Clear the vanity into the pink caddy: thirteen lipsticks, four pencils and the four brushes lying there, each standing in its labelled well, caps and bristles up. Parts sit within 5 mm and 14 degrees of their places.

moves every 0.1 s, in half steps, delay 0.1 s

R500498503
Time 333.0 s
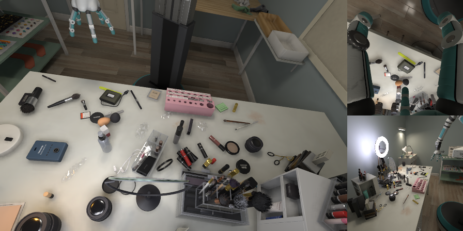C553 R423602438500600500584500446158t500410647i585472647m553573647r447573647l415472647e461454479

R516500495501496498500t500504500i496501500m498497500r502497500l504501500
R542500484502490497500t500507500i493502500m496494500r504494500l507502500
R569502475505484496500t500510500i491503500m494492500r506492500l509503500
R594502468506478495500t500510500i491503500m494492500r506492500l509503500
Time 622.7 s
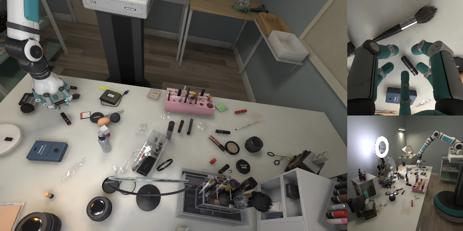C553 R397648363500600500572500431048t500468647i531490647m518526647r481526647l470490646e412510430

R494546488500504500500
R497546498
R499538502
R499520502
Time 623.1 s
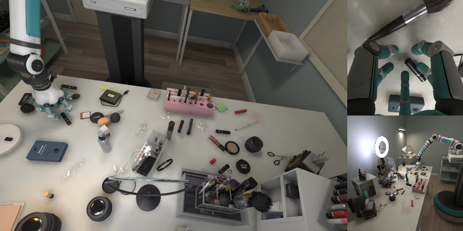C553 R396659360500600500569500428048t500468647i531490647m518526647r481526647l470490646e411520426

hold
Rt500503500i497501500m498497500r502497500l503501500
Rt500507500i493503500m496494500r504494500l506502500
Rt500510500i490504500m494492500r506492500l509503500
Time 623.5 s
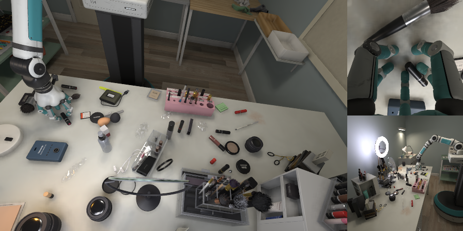C553 R396661359500600500569500428046t500469647i530490646m518525647r482525647l470490646e411521425

Rt500511500i489504500m493491500r507491500l511503500
Rt500501499i498501499m498498499r502498499l502501499
Rt500501498i497501497m496496497r504496497l504501497
Rt500502497i494502495m494494494r506494494l506502495
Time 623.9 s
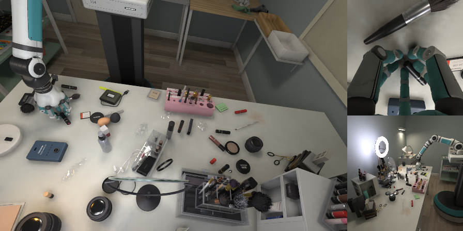C553 R396661359500600499569500428028t500479646i520494646m515518647r486518647l480493647e411521425

Rt500504497
hold
R500498503
hold
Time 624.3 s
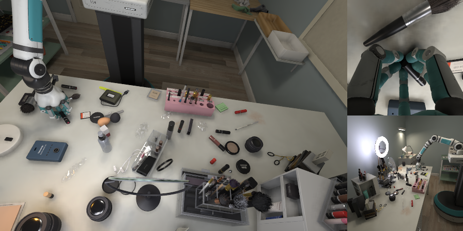C553 R396661360500600500569500428022t500481643i515495642m514514643r486513643l485495642e411522425

hold
hold
hold
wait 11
R499484502
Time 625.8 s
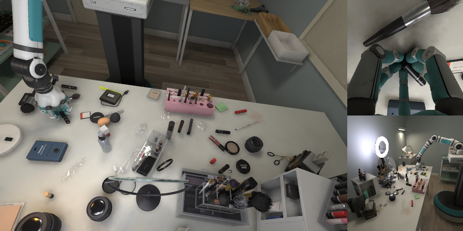C553 R396661360500600500569500428022t500482643i515495642m514514643r486513643l485495642e411522425

R502468501
R510458507
R522456514
R545450526
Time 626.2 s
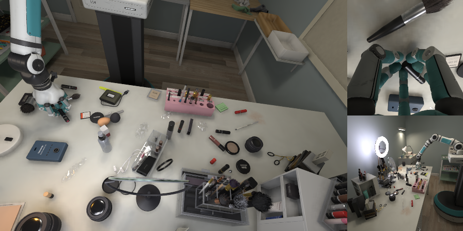C553 R397656360500600500569500428022t500482643i515495642m514514643r486513643l485495642e412517427

R568448539499498502500
R587452551501484508500
R595460557506468519500
R600470550504450531500
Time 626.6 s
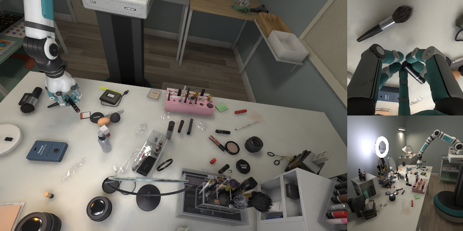C553 R411645368497600499573502432022t500482643i515495642m514514643r486513643l485495642e420504433

R603476540501434538500
R604476525496426539500
R604476511491422538500
R608476503489422534500
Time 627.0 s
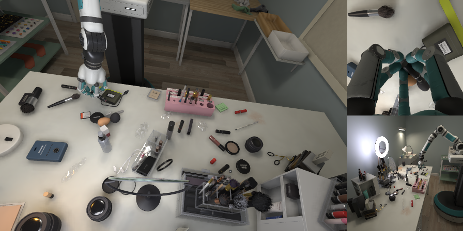C553 R433639376471595492592525471022t500482643i515495642m514514643r486513643l485495642e441496439

R612476501486422532500
R612480507484424531500
R614482511484426531500
R615484514480426533500
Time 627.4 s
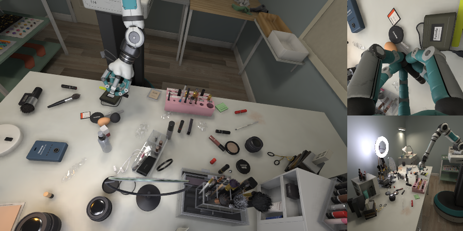C553 R458634377461584461584549522022t500482643i515495642m514514643r486513643l485495642e459494447

R611486519478428536500
R607486521474430538500
R604486521466432539500
R601486526460436540500
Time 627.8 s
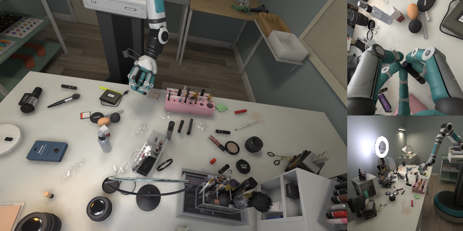C553 R483631379471565430546574549022t500482643i515495642m514514643r486513643l485495642e474497454

R598484529455442536500
R598486536458448526500
R593490543465456516500
R578498536478472509500
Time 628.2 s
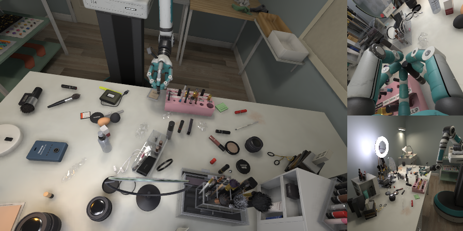C553 R507627385495534406504594534022t500482643i515495642m514514643r486513643l485495642e490507460

R561510529489486504500
R537520520
R516524512
R504516505
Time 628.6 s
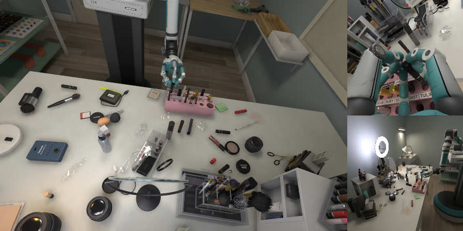C553 R521629392507523403495597523022t500482643i515495642m514514643r486513643l485495642e498515464

hold
hold
hold
hold
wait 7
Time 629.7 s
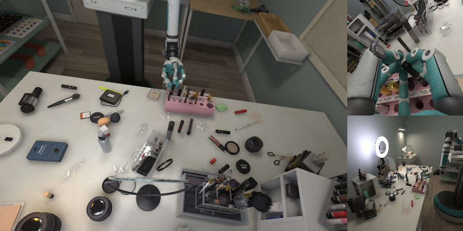C553 R522631392507524403496597523022t500482643i515495642m514514643r486513643l485495642e499517464

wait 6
R495510504498500496500
R492522504495502494500
R494518501
R498508496
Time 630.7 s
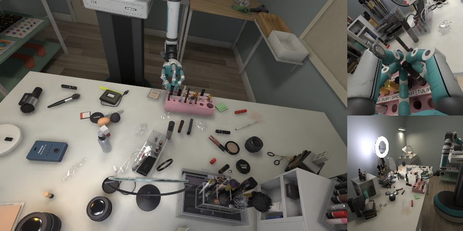C553 R521635393507521403498598521022t500482643i515495642m514514643r486513643l485495642e500520464

R499504494
R498504496
R497504500503500500500
R498504506506500499500
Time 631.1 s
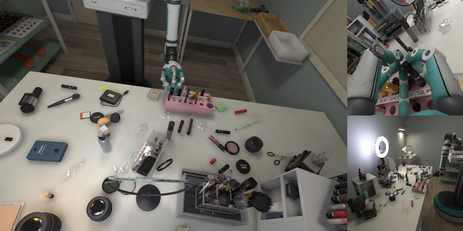C553 R521636391507521403499598521022t500482643i515495642m514514643r486513643l485495642e500522463

R497504510510500500500
R498504513517500500500
R499504512519500502500
R498504506519500502500
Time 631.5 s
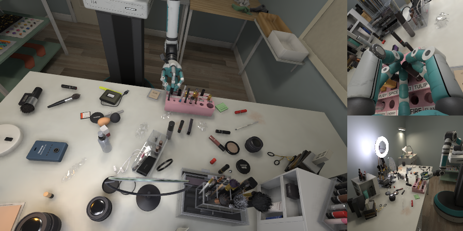C553 R521638393507531405498595531022t500482643i515495642m514514643r486513643l485495642e500519463

R499506502516500502500
R497506500512500501500
hold
R499498502503500500500
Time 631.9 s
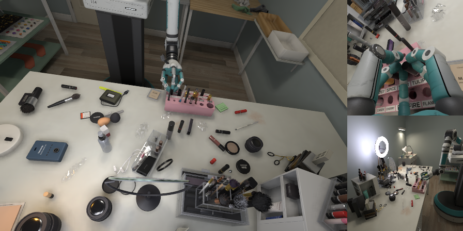C553 R521640394506540409497591540022t500482643i515495642m514514643r486513643l485495642e497515463

R499498502
hold
hold
hold
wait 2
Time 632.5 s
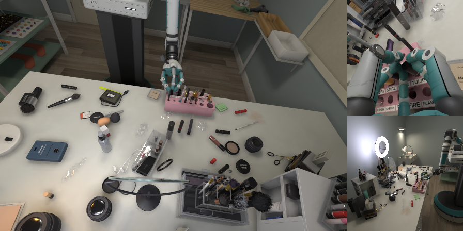C553 R521640394506541409497591541022t500482643i515495642m514514643r486513643l485495642e497515463

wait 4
Rt500499500i501500500m495499498r505499498l499500500
Rt500495502i506498502m498503500r502503500l494498502
Rt500490503i511496504m502508502r498509502l488496504
Rt500489503i513496504m504510503r496511503l487496504
Rt500493502i509497503m503509503r497510503l491497503
hold
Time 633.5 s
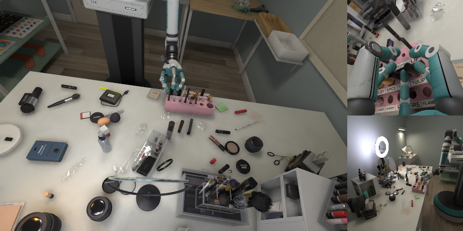C553 R521640394506541409497591541042t500471646i527491646m517523646r483523646l473491646e497515463

Rm501502501r499502501
hold
Rr500499500
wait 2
R495484516
R488470529
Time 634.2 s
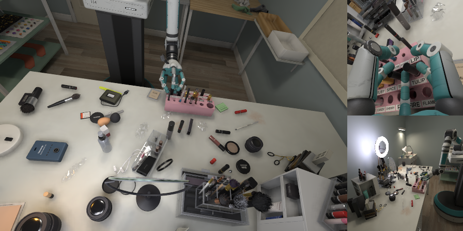C553 R521639394506541409497591541045t500470646i528491646m518525647r482525647l472491646e497515463

R470464527498500499500
R446466515500502500500t500498500i502499500m501501500r499501500l498499500
R420474497505512504500
R400484483510524507500
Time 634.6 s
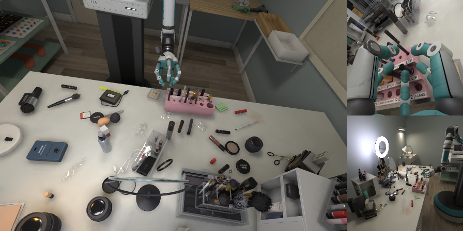C553 R513632398505542409498591542046t500469646i529490646m519525647r482525647l471490646e494507466

R388494479517536510500
R384500481524548511500
R383508492534556505500
R382514504542562497500
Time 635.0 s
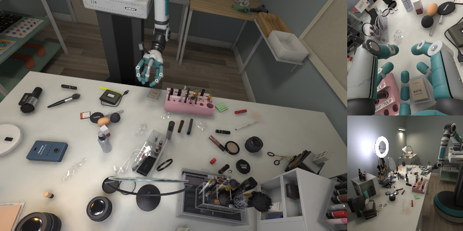C553 R487632394475554420506583555048t500468646i530490646m519526647r481526647l470490646e485500461

R383518512547564488500
R384520518544562481500
R384520521539562474500
R383518522533562470500
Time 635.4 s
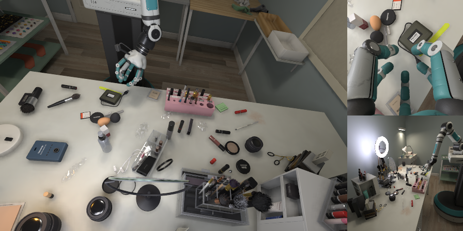C553 R460637398454579460543559568048t500468646i530490646m519526647r481526647l470490646e470493454

R380514523525562466500
R379512524520562467500
R378510523512560467500
R377508520505558466500
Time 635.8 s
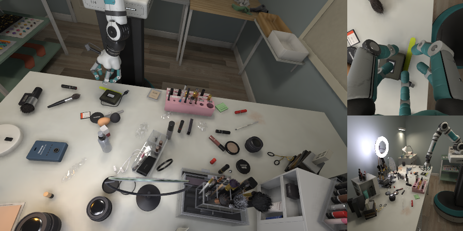C553 R434641404466594496583532546048t500468646i530490646m519526647r481526647l470490646e448489447

R376504515497556470500
R376502512494550475500
R377504507492542481500
R376506505491532488500
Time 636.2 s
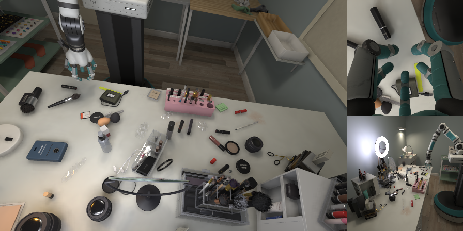C553 R407643406488599503599512508048t500468646i530490646m519526647r481526647l470490646e423488446

R382510504494520495500
R392512504497510498500
R418512506
R444508505
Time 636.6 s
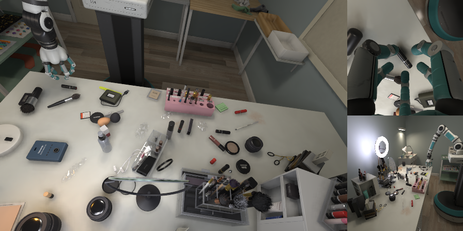C553 R383646407494600500600506494048t500468646i530490646m519526647r481526647l470490646e406491447

R473502502
R493500502
hold
hold
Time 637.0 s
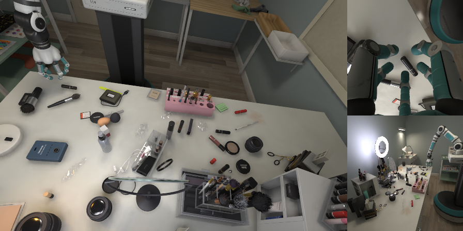C553 R377647407493600500600507494048t500468646i530490646m519526647r481526647l470490646e401493447

hold
hold
R503498502
hold
hold
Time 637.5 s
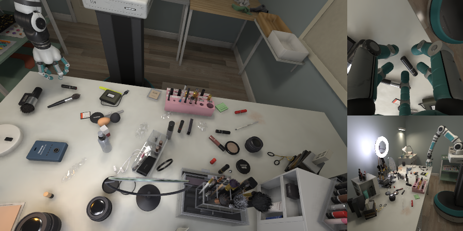C553 R378647407493600500600507494048t500468646i530490646m519526647r481526647l470490646e401492447

hold
R502514484500502500500
R504532468500504500500
R502542474500504500500
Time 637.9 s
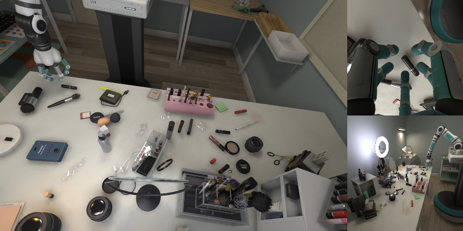C553 R378649404493600500599507493048t500468646i530490646m519526647r481526647l470490646e401494446

R500546487500504500500
R500544497
R500538500
R499522502
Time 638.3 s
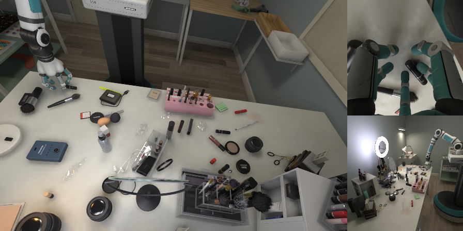C553 R378659401493600501599507491048t500468646i530490646m519526647r481526647l470490646e400503439

hold
Rt500503500i497501500m497497500r502498500l503501500
Rt500507500i494502500m496495500r504495500l506502500
Rt500510500i491503500m494492500r506492500l509503500
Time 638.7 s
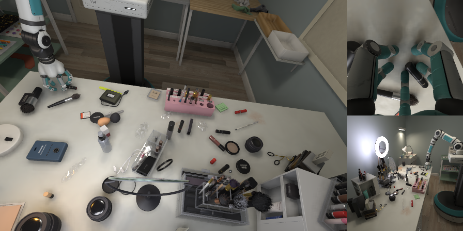C553 R378660401493600501599507491044t500469646i529490647m518524646r482524646l471490647e399504438

Rt500511500i489504500m493491501r506491501l511504500
Rt500500499i499501499m499500500r500500499l501501499
Rt500500498i497501497m498499497r502499497l503501497
Rt500502497i494502495m495496495r505496495l505502495
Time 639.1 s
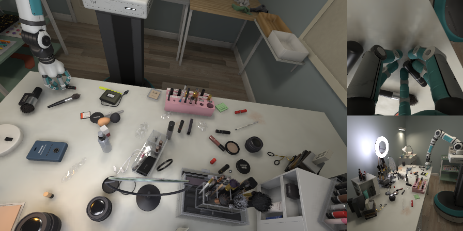C553 R378661401493600501599507491030t500478646i521493646m514518646r485518646l479493646e399504438

Rt500505498i493502496m495494496r506494496l507502496
Rt500505498i494502497m494494497r507494497l506502497
hold
hold
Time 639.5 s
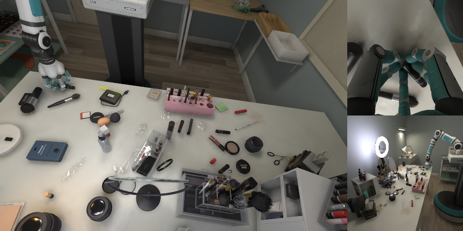C553 R378661402493600501599507491022t500482643i514495642m514513643r486513643l485495642e399505438

Rr506498498
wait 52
R500482500
R502468501
R514462501
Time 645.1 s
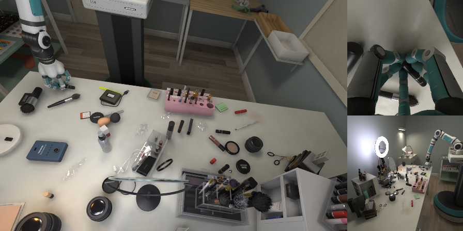C553 R378659401493600501599507491021t500483643i514495642m514513644r486513644l486495641e400502439

R532462501i499500500
R563462500l501500500
R590464503
R607466508500496503500
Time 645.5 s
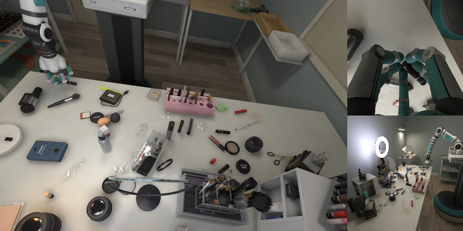C553 R389651401493600501599507491021t500483643i514495642m514513644r486513644l486495642e409495442

R616468512502492504500
R621474516504486505500
R621480516503478510500
R621484516504468515500
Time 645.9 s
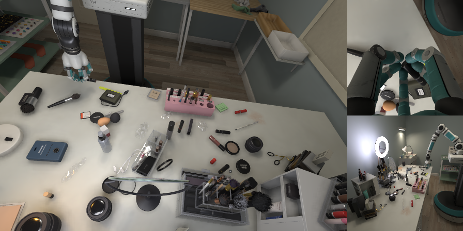C553 R411645403489599501599511497021t500483643i514495642m514513644r486513644l486495642e422490444

R622484517501462518500
R622486514494458521500
R623486510489456522500
R621486509483454522500
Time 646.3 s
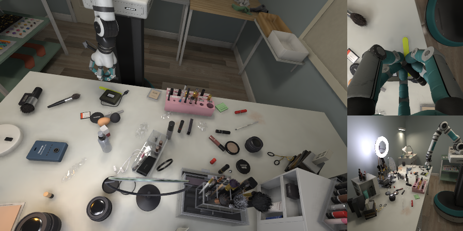C553 R438642406474597496593526524021t500483643i514495642m514513644r486513644l486495642e444487448

R620486507479452522500
R621486506476450519500
R620484503471446518500
R619484502466444519500
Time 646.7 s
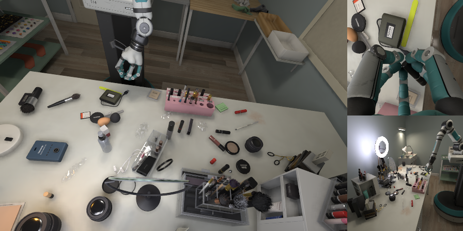C553 R465638407464588470573547550021t500483643i514495642m514513644r486513644l486495642e465488457

R617486498462442521500
R616486492456440522500
R615486487450438523500
R612486484446440525500
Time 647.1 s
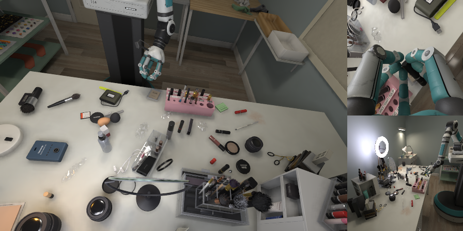C553 R492635405473568432538572558021t500483643i514495642m514513644r486513644l486495642e484495466

R610488487445442523500
R613492500448446516500
R613494510456452509500
R607498508468464503500
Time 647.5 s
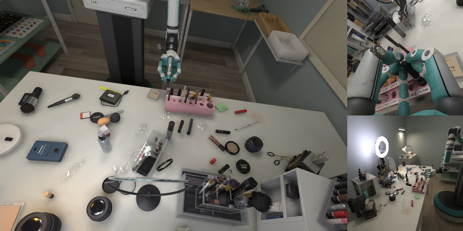C553 R519631403502533405504594533021t500483643i514495642m514513644r486513644l486495642e499511471

R597504501479478502500
R580508490489490502500
R559512485
R534516488500498500500
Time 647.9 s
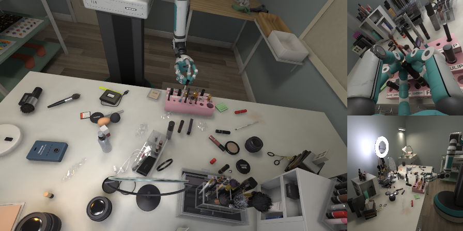C553 R544632403519516403497599515021t500483643i514495642m514513644r486513644l486495642e507525474

R517518498
R504512501
hold
hold
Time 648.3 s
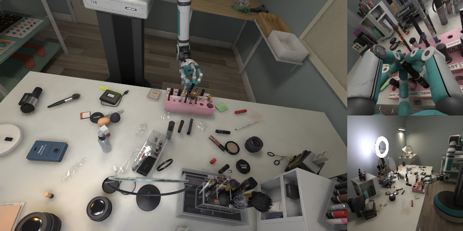C553 R548636402520516403497599515021t500483643i514495642m514513644r486513644l486495642e508528474

hold
hold
R497498500
R494498501
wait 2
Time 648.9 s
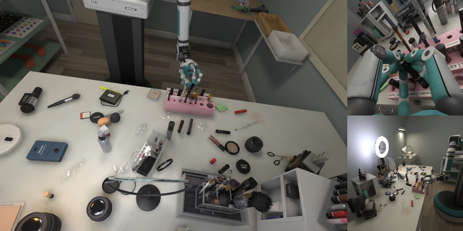C553 R547636402520516403497599516021t500483643i514495642m514513644r486513644l486495642e508528474

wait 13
R500510500498500499500
R502520501497502498500
R501516498
R501508496
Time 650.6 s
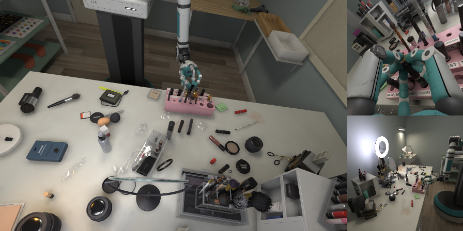C553 R548638402519515403498599514021t500483643i514495642m514513644r486513644l486495642e509531474

R499504494
R498504496
R499506502503500500500
R498506506506500499500
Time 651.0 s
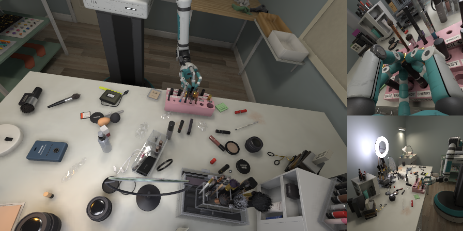C553 R548640401519514403498599514021t500483643i514495642m514513644r486513644l486495642e509533473

R497504510510500503500
R496504512515500504500
R497504510518500503500
R497504508519500504500
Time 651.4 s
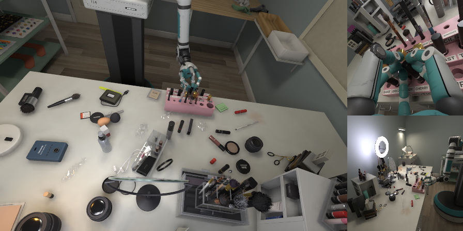C553 R548642403519522404497598522021t500483643i514495642m514513644r486513644l486495642e509530474

R498508503516500502500
R497514500512500501500
R498508499507500500500
hold
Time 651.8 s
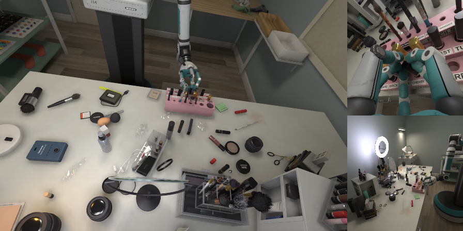C553 R548645403518533408495594533021t500483643i514495642m514513644r486513644l486495642e507527473

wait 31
Rm495498498r505498498
Rt500497501i503499501m497501499r503501499l497500501
Rt500491503i510497504m501507502r499507502l490497504
Rt500488504i514496505m504511503r496511503l486496505
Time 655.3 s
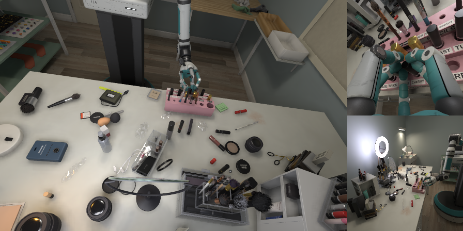C553 R548645403518534408495594534021t500482643i514495642m514513644r486513644l485495642e507526473

Rt500490503m504511503r496511503
Rm503509502r497509502
Ri503499500m501504500r499504500
Rm500501500r500501500
